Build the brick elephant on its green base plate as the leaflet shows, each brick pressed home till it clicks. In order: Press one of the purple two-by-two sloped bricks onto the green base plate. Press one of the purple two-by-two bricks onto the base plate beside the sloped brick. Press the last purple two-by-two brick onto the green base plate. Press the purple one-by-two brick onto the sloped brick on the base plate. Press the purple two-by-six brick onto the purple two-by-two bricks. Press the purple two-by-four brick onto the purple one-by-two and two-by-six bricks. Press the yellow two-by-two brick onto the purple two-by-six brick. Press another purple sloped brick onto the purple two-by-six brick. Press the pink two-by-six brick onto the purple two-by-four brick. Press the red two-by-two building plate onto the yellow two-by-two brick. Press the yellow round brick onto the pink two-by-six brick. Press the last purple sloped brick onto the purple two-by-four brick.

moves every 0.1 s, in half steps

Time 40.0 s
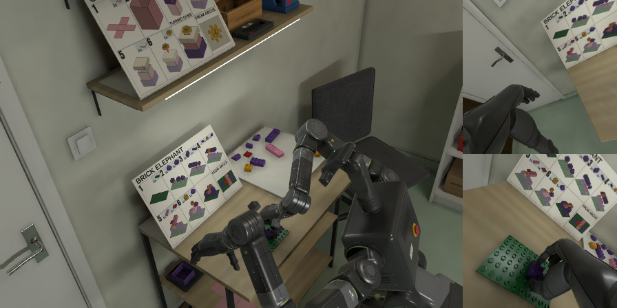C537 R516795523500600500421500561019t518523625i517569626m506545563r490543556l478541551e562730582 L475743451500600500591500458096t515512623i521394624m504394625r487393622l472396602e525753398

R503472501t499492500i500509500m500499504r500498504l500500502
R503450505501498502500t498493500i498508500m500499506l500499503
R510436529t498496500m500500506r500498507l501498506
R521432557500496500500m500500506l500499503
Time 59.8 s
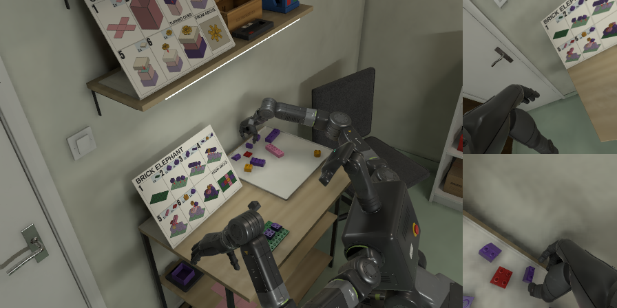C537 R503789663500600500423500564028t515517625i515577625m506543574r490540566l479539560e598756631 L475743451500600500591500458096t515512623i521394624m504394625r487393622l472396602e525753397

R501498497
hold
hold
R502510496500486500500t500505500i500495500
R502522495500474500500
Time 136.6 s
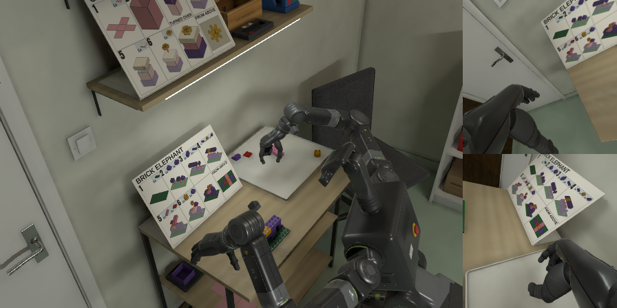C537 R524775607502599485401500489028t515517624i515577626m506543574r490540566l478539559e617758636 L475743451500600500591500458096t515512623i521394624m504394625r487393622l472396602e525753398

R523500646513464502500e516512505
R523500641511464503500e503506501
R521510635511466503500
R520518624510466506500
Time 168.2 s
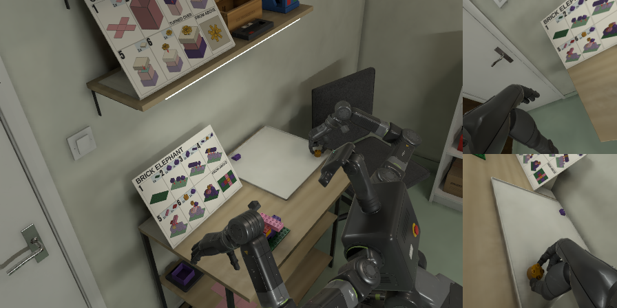C537 R579795640500600500400500492014t515525624i515566625m506544570r491540562l479539556e671778625 L475743451500600500591500458096t515512623i521394624m504394625r487393622l472396602e524753398

Rm500500497r500500497l500500498
Rm500500497l500500498
R499498498m500500497r499500497l500500498
hold
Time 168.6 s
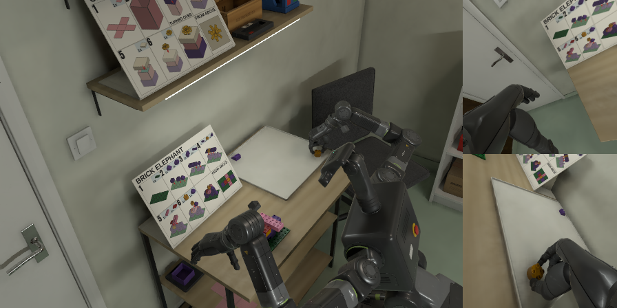C537 R579795640500600500400500492014t515525624i515566625m507544566r490540559l479540553e671778625 L475743451500600500591500458096t515512623i521394624m504394625r487393622l472396602e524753398

Rm500500497r500501498l500501498
hold
hold
R502474499m500501499r499501499l500501499
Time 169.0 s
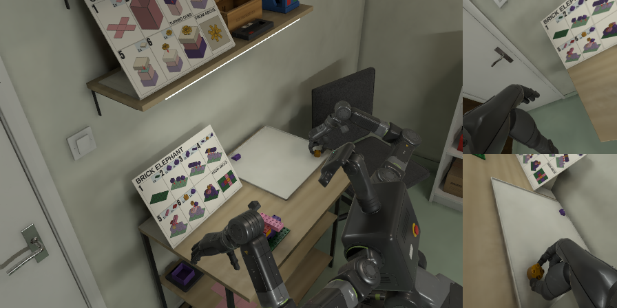C537 R579795640500600500400500492014t515525624i515566625m507544563r491541557l479541551e671778625 L475743451500600500591500458096t515512623i521394624m504394625r487393622l472396602e524753398

R501448497500502500500
R498416492500504500500
R494402481500508500500m500501500r500502499
R479396455500510500500
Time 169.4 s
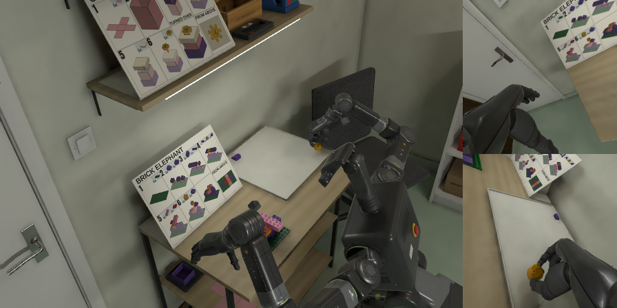C537 R578782639500600500400500495015t515525624i515566625m507545563r490542556l478542551e665775628 L475743451500600500591500458096t515512623i521394624m504394625r487393622l472396602e524753398

R464406424500512500500
R449434393500512500500
R443462378500512500500e433456520
R439486371500512500500e430452514
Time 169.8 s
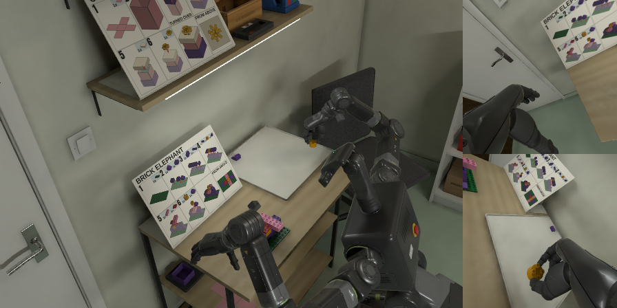C537 R571769624500600500400500502015t515525624i515566625m507545563r490543556l478542551e653768634 L475743451500600500591500458096t515512623i521394624m504394625r487393622l472396602e524753398

R437494368500514500500e417442512
R436500366498514501500e405438508
R436498366498514501500e390432500
R437496368498514501500e381424489
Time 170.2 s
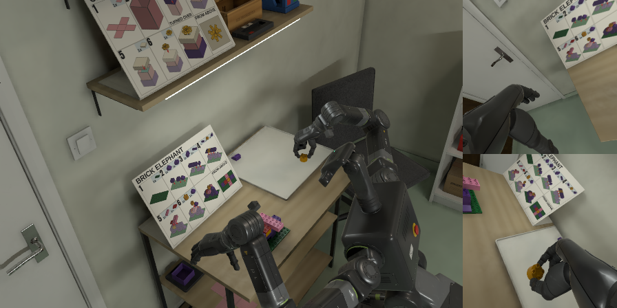C537 R556768597500600500401500512015t515525624i515566625m507545563r490543556l478542551e635756636 L475743451500600500591500458096t515512623i521394624m504394625r487393622l472396602e524753398

R439496367498514501500e371420474
R439498367498514501500e367420460
R438500370498514501500e366422442
R436498371498516501500e367422424
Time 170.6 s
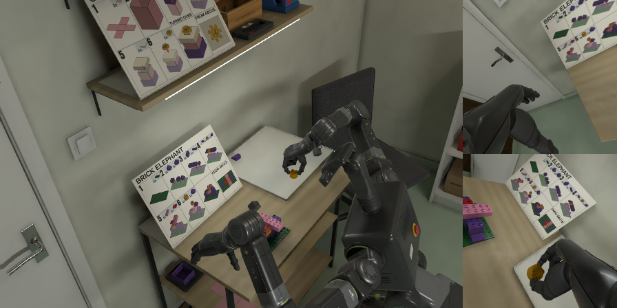C537 R544768575501600500402501520015t515525624i515566625m507545563r490543556l478542551e610740630 L475743451500600500591500458096t515512623i521394624m504394625r487393622l472396602e525753398

R438498370501514502500e373428409
R439498369501514502500e379436396
R440498371499514503500e390448387
R444498380498514501500e407460389
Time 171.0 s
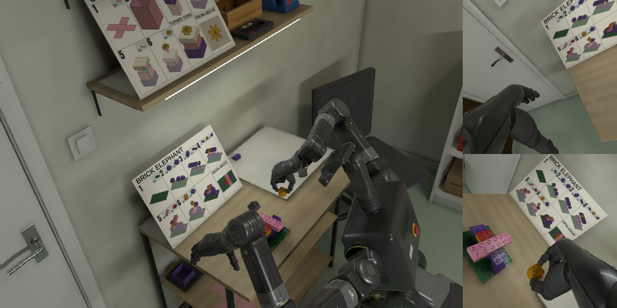C537 R529768547500600501405500531015t515525624i515566625m507545563r490543556l478542551e586727611 L475743451500600500591500458096t515512623i521394624m504394625r487393622l472396602e525753398

R448502392498512501500e422474395
R457506407498510501500e438484406
R466510423499510503500e451490417
R478518448499510503500
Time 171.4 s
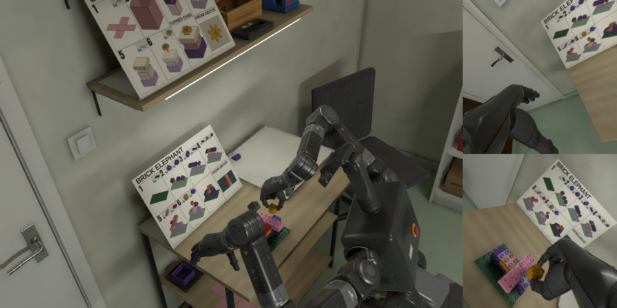C537 R519769528501600500407500538015t515525624i515566625m507545563r490543556l478542551e573723592 L475743451500600500591500458096t515512623i521394624m504394625r487393622l472396602e524753398

R488524470498508501500
R496520489
hold
hold
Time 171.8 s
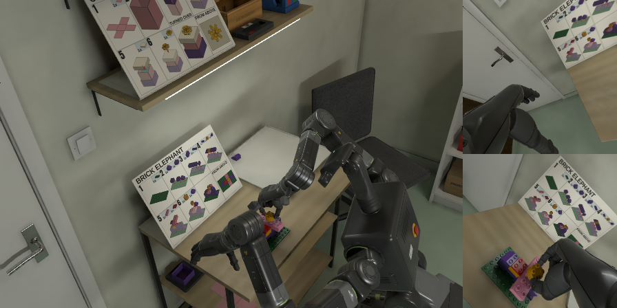C537 R517773524500600500409501541015t515525624i515566625m507545563r490543556l478542551e569724588 L475743451500600500591500458096t515512623i521394624m504394625r487393622l472396602e524753398

hold
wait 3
R504498502
hold
Rt501525492
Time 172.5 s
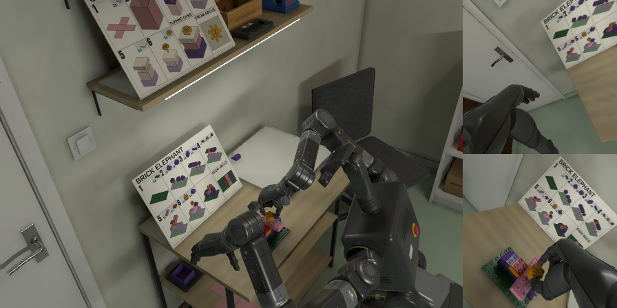C537 R517773524500600500409500541015t515525624i515566625m507545563r490543556l478542551e569724588 L475743451500600500591500458096t515512623i521394624m504394625r487393622l472396602e524753398

hold
hold
R501500502501498502500
R501502502501494502500
